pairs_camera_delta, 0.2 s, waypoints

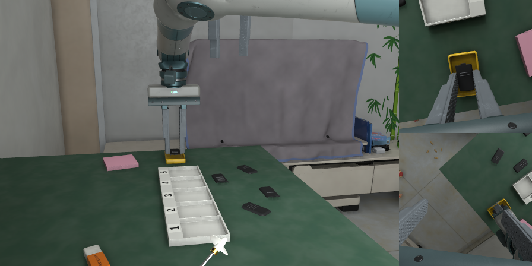R 80 -212 943, 0 97 25, -61 20 -77, 128. L -65 40 939, 0 97 25, -99 3 -12, 27. Camera 307, 1 -97 -25

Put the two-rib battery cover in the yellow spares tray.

R: position x=+0 y=+0 z=+0 rotation rx=+0.0 ry=+0.0 rz=+0.1 | L: position x=+0 y=+4 z=+1 rotation rx=+0.1 ry=-0.1 rz=+0.4 grip=-6
